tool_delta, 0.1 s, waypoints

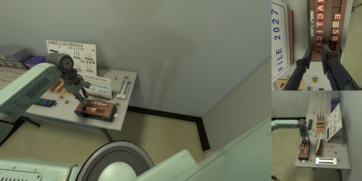R -308 464 350, 0 100 1, -18 0 -98, 24. Base. Camera 1346, 0 75 66, 100 0 0

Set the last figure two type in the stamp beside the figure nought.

R500482482499499500506 B500500500
